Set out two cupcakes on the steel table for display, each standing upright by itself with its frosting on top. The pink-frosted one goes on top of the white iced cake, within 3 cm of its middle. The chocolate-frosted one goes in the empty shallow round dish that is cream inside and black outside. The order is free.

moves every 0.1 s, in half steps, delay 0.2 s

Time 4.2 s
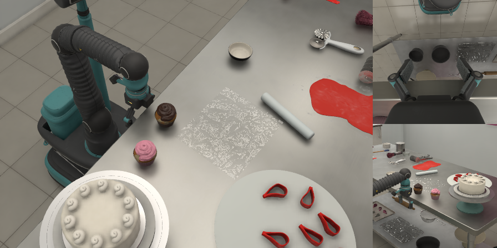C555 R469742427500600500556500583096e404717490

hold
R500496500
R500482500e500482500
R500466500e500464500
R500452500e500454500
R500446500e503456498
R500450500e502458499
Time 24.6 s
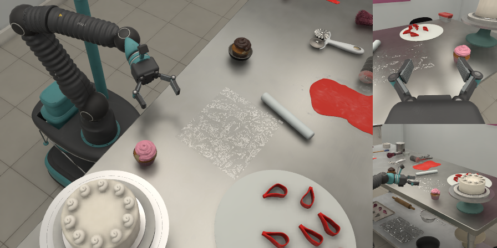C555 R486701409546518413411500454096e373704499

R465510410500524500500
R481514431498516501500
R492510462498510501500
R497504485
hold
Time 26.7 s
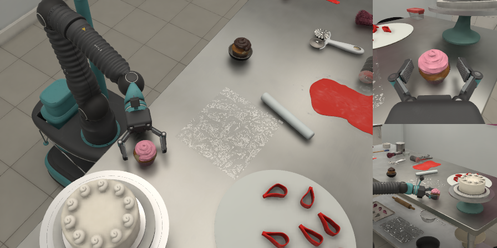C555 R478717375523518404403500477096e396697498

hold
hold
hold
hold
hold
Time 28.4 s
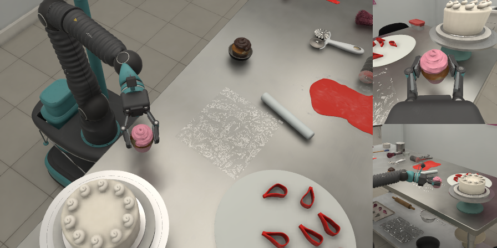C555 R477692373522519404402500478058e398696497

R485402448497510499500
R480412432497510499500
R475424421497512499500
R472442409500514500500
R470458403498516501500
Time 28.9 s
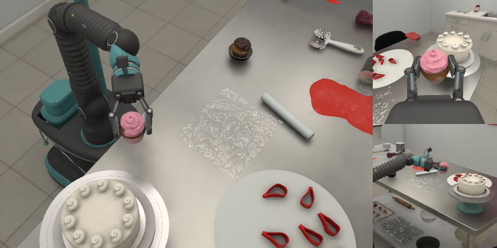C555 R473666361515519403401500484058e409694486

R467478395497516499500
R468492392497514499500
R468508392497512499500
R471518400497512499500
R475524421497510499500
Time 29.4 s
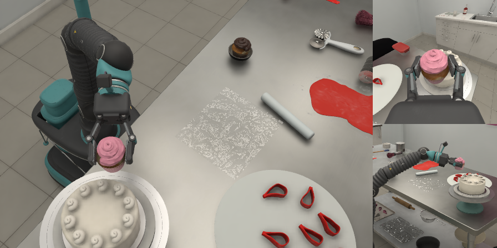C555 R465657336503519402400500497058e423695464

R483522444498508501500
R491510472
R498504489
hold
hold
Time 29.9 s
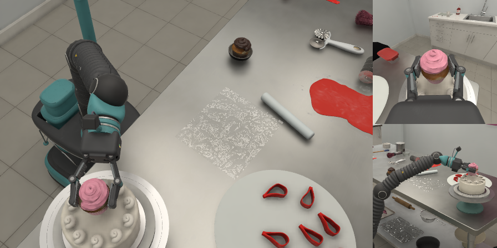C555 R460661317496519402400500504058e428699450

hold
hold
R501512502
R501526502
R501532502
R501530502
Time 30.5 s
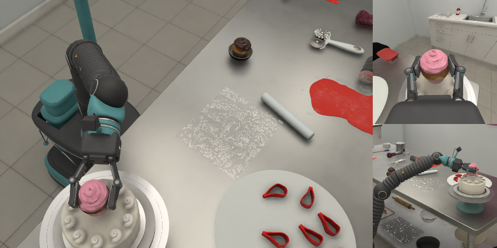C555 R460662317496518402400500504058e427699451

R500524500
R498514501
R498508501
hold
hold
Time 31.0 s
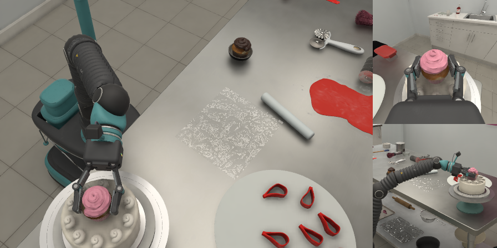C555 R460669317496518402400500504058e426698455

hold
hold
R500500500500500500520
hold
hold
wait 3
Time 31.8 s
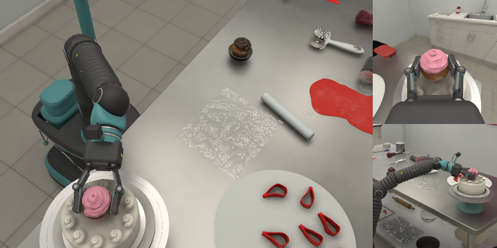C555 R460669318496518402400500504063e425697455

R500496512500500500518
R502492532
R502488561
R501486583
R503484596
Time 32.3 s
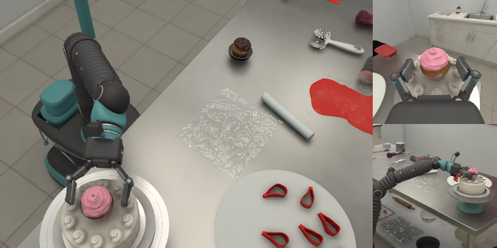C555 R460669320496518402400500504096e425697458

R504488598
R504492586
R502494565
R500496540
R500498519
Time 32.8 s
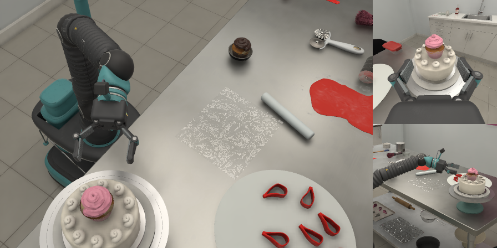C555 R461665343496518402400500504096e417694476

hold
hold
hold
hold
hold
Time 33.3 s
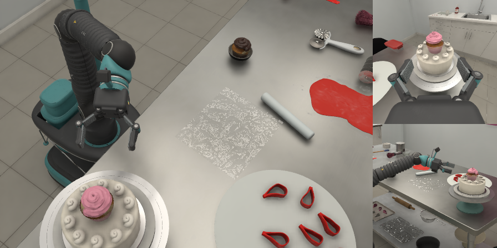C555 R461665349496518402400500504096e414694479

hold
hold
hold
hold
hold
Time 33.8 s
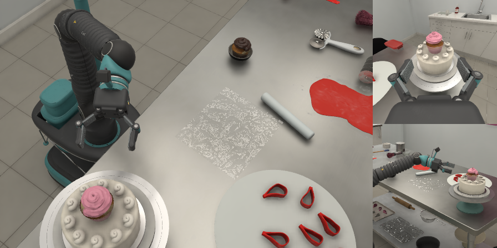C555 R461665349496518402400500504096e415694479

hold
hold
hold
hold
hold
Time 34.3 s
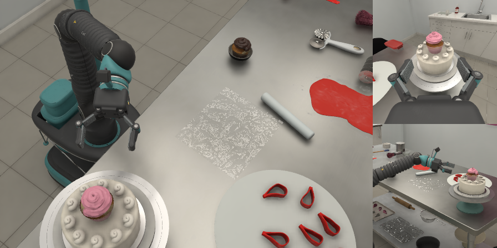C555 R461665349496518402400500504096e415694479

done
